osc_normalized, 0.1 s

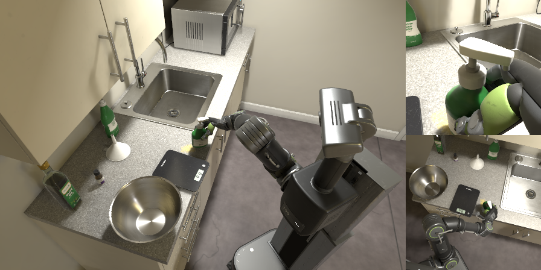R 221 -519 101, 66 -3 -75, -5 -100 0, 44, tips 16 21 113, 24 83 113, 6 80 115, -11 77 111, -27 75 99. Camera 597 220 987, -31 -60 -73, -89 46 0

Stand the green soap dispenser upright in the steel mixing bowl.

[0.079, 0.027, 0.109, 0.001, 0.000, 0.067, 0.29, 0.000, 0.000, 0.000, 0.000, 0.000, 0.000, 0.000, 0.000, 0.000, 0.000, 0.000, 0.000, 0.000, 0.000, 0.000]
